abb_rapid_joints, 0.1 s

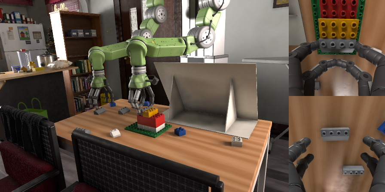R joints -9 -5 35 52 150 98 -51, 475 -139 53, 1 0 -100, -87 -49 -1, 99, tips 19 -57 147, 18 57 147, -18 58 146, -18 -58 146. L joints -8 -20 32 80 36 -112 -114, 397 156 85, 0 1 -100, 93 37 1, 56, tips 18 37 145, 18 -36 145, -18 -5 139, -18 5 139. Torso joints 830. Base. Camera 795 893 358, -48 -84 -25, -86 50 -6
T_ROB_R: MoveAbsJ [-8.5,-4.7,35.0,51.7,149.9,98.3,-50.9], vmax, fine, tool0;
T_ROB_R: g_MoveTo 98.5;
T_ROB_R: Set_thumb [18.6,-57.3,147.0];
T_ROB_R: Set_index [18.4,57.2,146.8];
T_ROB_R: Set_middle [-18.4,58.0,146.4];
T_ROB_R: Set_ring [-18.4,-57.6,146.4];
T_ROB_L: MoveAbsJ [-7.6,-19.8,32.0,79.5,36.3,-112.0,-114.1], vmax, fine, tool0;
T_ROB_L: g_MoveTo 56.1;
T_ROB_L: Set_thumb [18.1,36.5,145.3];
T_ROB_L: Set_index [18.4,-35.6,145.1];
T_ROB_L: Set_middle [-18.4,-4.9,139.2];
T_ROB_L: Set_ring [-18.4,5.1,138.9];
Set_torso [830.3];
Set_base [0.0,0.0,0.0];

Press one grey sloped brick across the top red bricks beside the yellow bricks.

T_ROB_R: MoveAbsJ [-8.6,-4.6,35.2,51.6,149.7,98.6,-51.1], vmax, fine, tool0;
T_ROB_R: g_MoveTo 99.0;
T_ROB_R: Set_thumb [18.6,-57.2,146.9];
T_ROB_R: Set_index [18.4,57.5,146.7];
T_ROB_R: Set_middle [-18.4,58.0,146.3];
T_ROB_R: Set_ring [-18.4,-57.1,147.1];
T_ROB_L: MoveAbsJ [-7.1,-19.6,31.4,78.8,36.7,-111.1,-115.0], vmax, fine, tool0;
T_ROB_L: g_MoveTo 41.6;
T_ROB_L: Set_thumb [18.2,-1.2,132.5];
T_ROB_L: Set_index [18.4,17.7,121.5];
T_ROB_L: Set_middle [-18.4,15.0,126.3];
T_ROB_L: Set_ring [-18.4,-14.5,127.3];
Set_torso [828.8];
Set_base [0.1,0.1,0.0];
